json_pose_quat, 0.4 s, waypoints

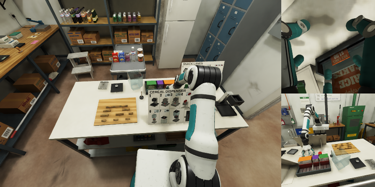R 725 -63 51, 26 3 -97, 96 13 26, 109, tips 0 -62 147, 59 -19 147, 37 51 146, -37 51 146, -59 -19 147. Base. Camera 21 192 854, 65 4 -76, 7 -100 0
{"arm": {"position": [0.725, -0.063, 0.051], "rotation": [0.086, 0.654, 0.746, 0.097], "gripper": 0.109, "thumb": [0.000, -0.062, 0.147], "index": [0.059, -0.019, 0.147], "middle": [0.037, 0.051, 0.146], "ring": [-0.037, 0.051, 0.146], "little": [-0.059, -0.019, 0.147]}, "base": [0.000, 0.000, 0.000]}

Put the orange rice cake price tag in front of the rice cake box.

{"arm": {"position": [0.725, -0.041, 0.128], "rotation": [0.078, 0.655, 0.747, 0.088], "middle": [0.037, 0.051, 0.147], "ring": [-0.037, 0.050, 0.146], "little": [-0.059, -0.020, 0.147]}}
